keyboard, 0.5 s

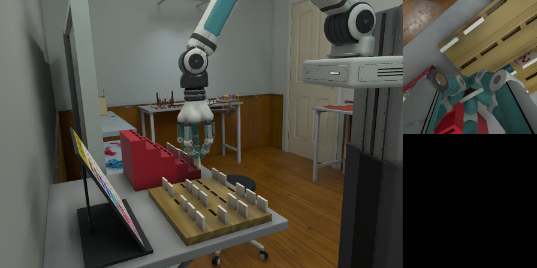R -18 235 820, 2 100 -4, -91 0 -43, 12, tips 0 -12 145, 12 -6 146, 8 12 146, -8 12 146, -13 -6 146. Camera 324, -1 22 98, 100 3 0

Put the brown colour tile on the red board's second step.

> a43 r9 w69 k3 l1 x12
